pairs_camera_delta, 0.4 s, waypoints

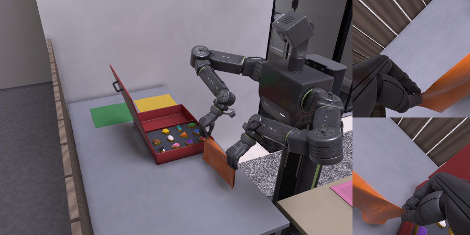R 143 87 1418, 1 86 51, -93 20 -32, 0, tips 11 31 106, 17 41 105, 4 44 106, -11 38 102, -23 40 92. L 230 194 1233, 1 86 50, 93 -20 32, 0, tips 12 -29 104, 17 -39 104, 4 -38 105, -11 -38 102, -23 -40 92. Base. Camera 951, -2 -86 -51

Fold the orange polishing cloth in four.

R: position x=-11 y=+18 z=+5 thumb thumb_x=+2 thumb_y=+15 thumb_z=-5 index index_x=+0 index_y=-7 index_z=-3 middle middle_x=+0 middle_y=-5 middle_z=-3 ring ring_x=+0 ring_y=+1 ring_z=+0 little little_x=+0 little_y=+0 little_z=+0 | L: position x=-10 y=+18 z=+5 thumb thumb_x=+1 thumb_y=-11 thumb_z=-3 index index_x=+0 index_y=+4 index_z=-1 middle middle_x=+0 middle_y=+2 middle_z=-1 ring ring_x=+0 ring_y=+0 ring_z=+0 little little_x=+1 little_y=-1 little_z=+0 | base forward=+0 left=+0 turn_left=+0.0
